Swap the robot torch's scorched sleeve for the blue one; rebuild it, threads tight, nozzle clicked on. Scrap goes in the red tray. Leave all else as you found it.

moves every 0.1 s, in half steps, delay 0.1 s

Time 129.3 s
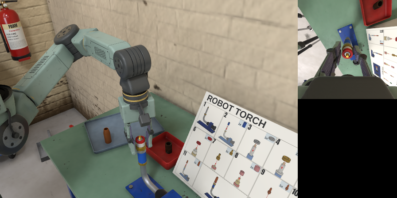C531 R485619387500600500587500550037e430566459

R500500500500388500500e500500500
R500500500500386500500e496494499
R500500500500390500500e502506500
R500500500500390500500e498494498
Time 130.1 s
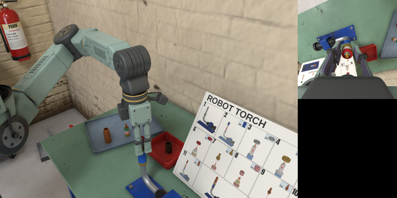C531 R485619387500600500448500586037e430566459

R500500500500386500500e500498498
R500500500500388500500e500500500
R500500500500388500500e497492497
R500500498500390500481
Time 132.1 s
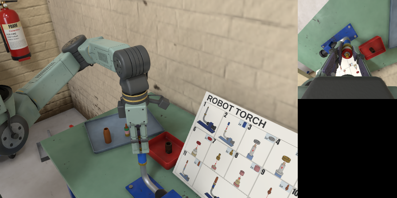C531 R485619387500600500516500599028e434575460

R500502500500612500500e502502498
R500502498500614500500e496490499
R500502498500614500500e500496498
R500502498500612500500e498494500
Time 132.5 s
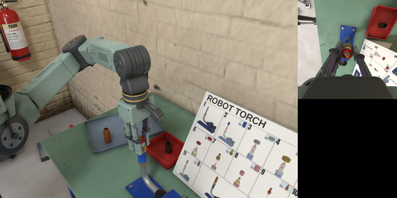C531 R485619387500600500582500557028e434575460

R500502500500612500500e502504500
R500502500500612500500e500500500
R500502500500614500500e502506500
R498502500500614500500e498496500
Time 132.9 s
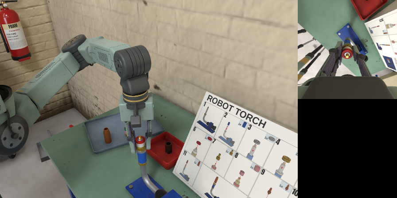C531 R485619387500600500598500480028e434575460

R498502500500612500500e502504500
R498502500500614500500e498498502
R498502500500614500500e502506500
R498502500500614500500e498498500
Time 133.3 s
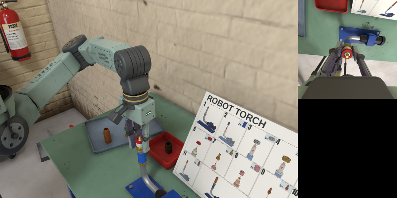C531 R485619387500600500554500416028e434575460

R498502500500614500500e500504502
R498502500500614500500e498498502
R500502500500614500500e502506502
R500502500500610500500
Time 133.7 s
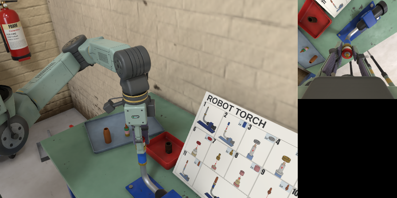C531 R485619387500600500477500403028e434575460

R500502500500578500500
R500502502500534500500
hold
hold
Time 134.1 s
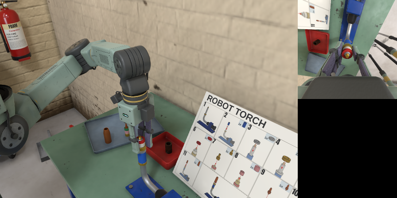C531 R485619387500600500437500423028e436579460

R500502500500500500514
R500502500500500500508
hold
hold
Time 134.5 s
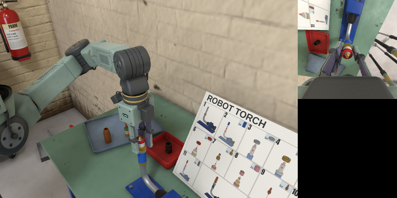C531 R485619387500600500437500423036e436579460

R500498500500496500500
R500498500500462500500
R500500500500420500500
R500500500500396500500
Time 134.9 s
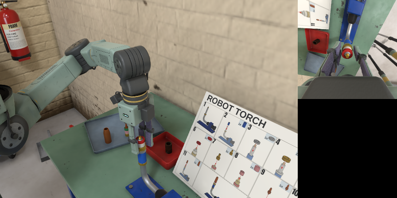C531 R485619387500600500451500413036e435576460

R500500500500388500500e475446495
R500500500500388500500
R500500500500388500500e486472497
R500498502498388500500e490486498
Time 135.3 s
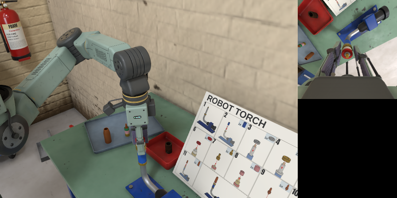C531 R485619387500600501527501404036e431566458

R500500502498388500500e498500500
R500500500500386500500e496496501
R500500498500388500500e504506501
R500500500500388500500e502506502
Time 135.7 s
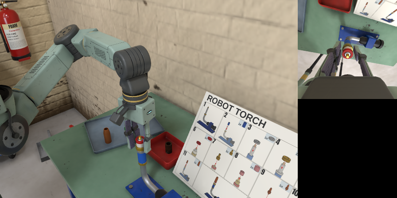C531 R485619387500600500589500453036e430566458

R500500500500388500500e502504502
R500500500500388500500e498496500
R500500500500390500500e498496500
R500500500500388500500e502506500
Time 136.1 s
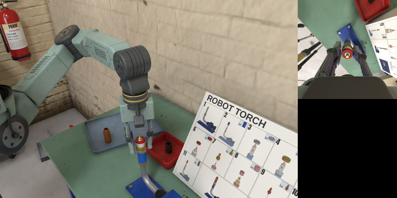C531 R485619387500600500595500531036e430566458

R500500500500388500500e498498500
R500500500500388500500e500500500
R500500500500388500500e498494500
R500500500500388500500e504506501
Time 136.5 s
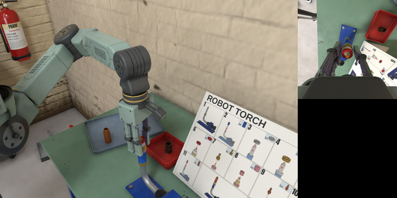C531 R485619387500600500544500590036e430566458

R500500500500388500500e502504500
R500500500500388500500e502504500
R500500500500388500500e498496500
R500500500500388500500e498496500
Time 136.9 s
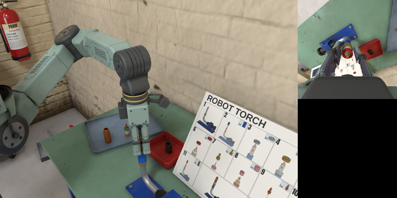C531 R485619387500600500466500594036e430566459

R500500500500388500500e502506500
R500500500500388500500e498498500
R500500500500388500500e500500500
R500500500500388500500e496490499
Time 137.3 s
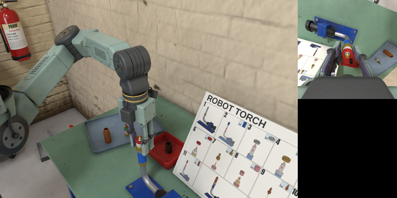C531 R485619387500600500409500541036e430566458

R500502500500388500482
R500500500500420500500
R498498500500460500500
hold
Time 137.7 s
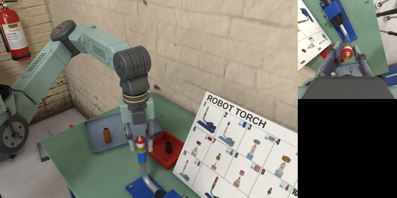C531 R485619387500600500403500477029e428561457

R500500500500502500500e503510503
R500500500500538500500
R500500500500582500500
R500500500500608500500
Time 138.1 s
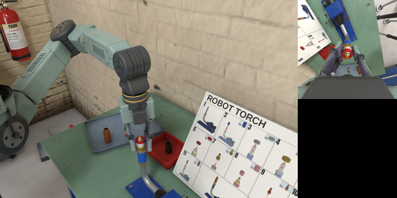C531 R485619387500600500400500492028e430565458

R500500500500614500500e524556511
R500500500500612500500
R500500500500614500500e518538504
R500500500500612500500e506514501
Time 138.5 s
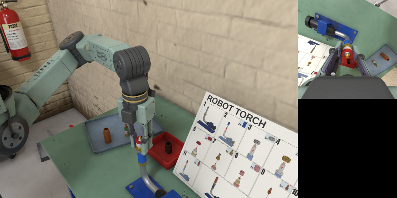C531 R485619387500600500425500567028e434575460

R500500500500610500500e502504500
R500500500500612500500e500500500
R500500500500614500500e500500500
R500500500500614500500e500498498
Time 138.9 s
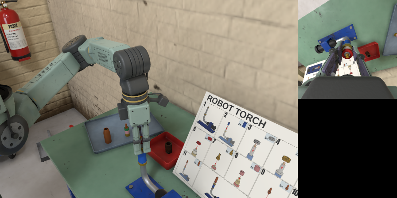C531 R485619387500600500496500600028e434576460

R500500500500612500500e500500500
R500500500500614500500e500500500
R500500500500614500500e502502498
R500500500500612500500e500498498
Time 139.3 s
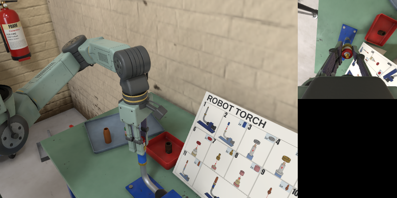C531 R485619387500600500569500572028e434576460

R500500500500612500500e500500500
R500500500500612500500e500498500
R500500500500614500500e496490499
R500500500500612500500e500500500
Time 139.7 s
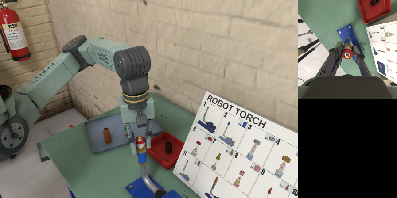C531 R485619387500600500600500500028e434575460

R500500500500614500500e498496500
R500500500500612500500e502504500
R500500500500614500500e498496500
R500500500500612500500e502504500
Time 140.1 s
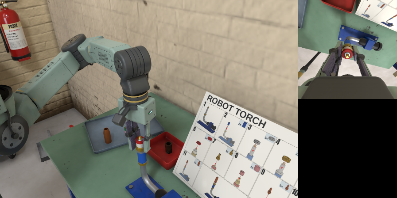C531 R485619387500600500570500428028e434575460

R498500500500614500500e498496500
R498500500500614500500e502506502
R498500500500612500500e498498502
R500500500500614500500e502504500
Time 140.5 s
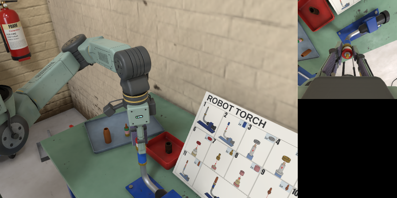C531 R485619387500600500496500400028e434575460

R500500500500610500500
R500500500500578500500
R500500500500532500500
hold
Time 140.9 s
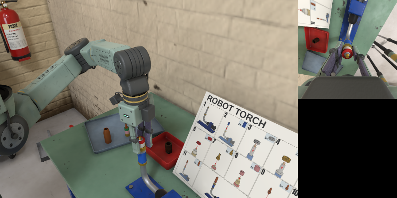C531 R485619387500600500438500422028e436579460

hold
R500500500500500500514
R500500500500500500508
hold
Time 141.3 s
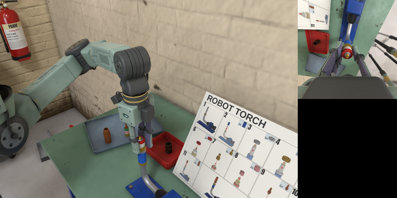C531 R485619387500600500437500422032e436579460

hold
R500500500500484500500
R500500500500446500500
R500500500500410500500
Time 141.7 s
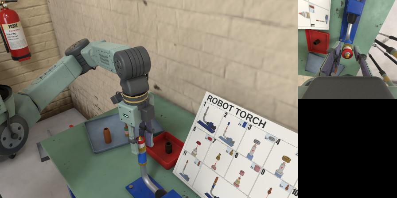C531 R485619387500600500450500413036e435577460

R500500502500394500500e476452497
R500500502500392500500
R500500500500392500500
R500498498498394500500e488478497
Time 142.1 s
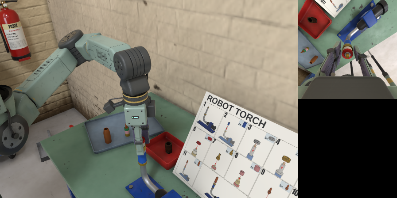C531 R485619387500600501514501401036e431567458

R500500500498394500500e494494501
R500500502500392500500e502508502
R500500500500394500500e500500500
R500500498500392500500e502502500
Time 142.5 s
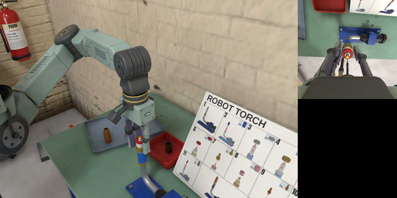C531 R485619387500600500579500438036e430567459

R500500500500394500500e496494499
R500500500500396500500e500502500
R500500502500394500500e496496499
R500500500500392500500e502502500
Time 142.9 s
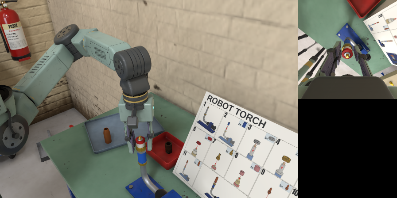C531 R485619387500600500600500509036e430566458

R500500500500392500500e504506501
R500500498500392500500e502504502
R500500500500392500500e500500500
R498500500500392500500e498496500
